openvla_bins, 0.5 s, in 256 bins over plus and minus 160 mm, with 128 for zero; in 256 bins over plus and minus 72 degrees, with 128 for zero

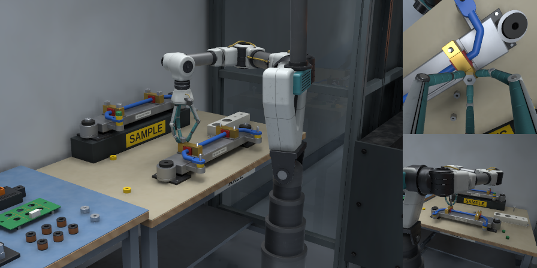R -73 19 2179, 0 95 32, -99 -5 15, 27, tips 0 -19 199, 18 10 200, -17 10 200. Base. Camera 1648, 0 -95 -32

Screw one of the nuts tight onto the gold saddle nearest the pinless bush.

128 128 128 128 147 134 6 128 136 126 118 123 125 138 122 124 128 128 128
